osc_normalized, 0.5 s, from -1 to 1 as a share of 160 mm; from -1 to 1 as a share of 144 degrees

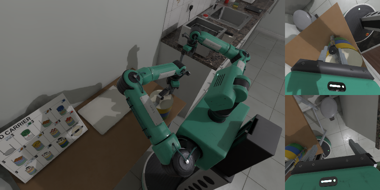R 447 -501 250, 0 0 -100, -16 -99 0, 110. L 372 -200 180, 0 0 -100, -73 69 0, 34. Base. Camera 93 538 1034, 36 -52 -78, -76 -65 8

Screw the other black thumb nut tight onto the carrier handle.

[0.000, 0.000, 0.000, 0.000, 0.000, 0.000, -0.99, 0.001, 0.000, -0.004, 0.001, -0.001, -0.302, 1.00, 0.000, 0.000, 0.000]
